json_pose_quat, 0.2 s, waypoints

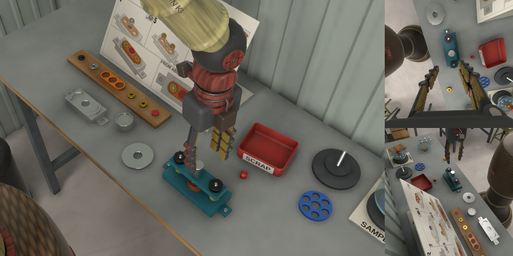R 494 -9 174, 0 0 -100, 100 8 0, 57. Camera 176 -401 867, 37 52 -77, 84 -54 4
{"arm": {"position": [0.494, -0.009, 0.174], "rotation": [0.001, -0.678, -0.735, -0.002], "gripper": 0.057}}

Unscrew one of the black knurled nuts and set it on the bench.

{"arm": {"position": [0.505, -0.011, 0.163], "rotation": [0.000, -0.821, -0.571, -0.002], "gripper": 0.036}}
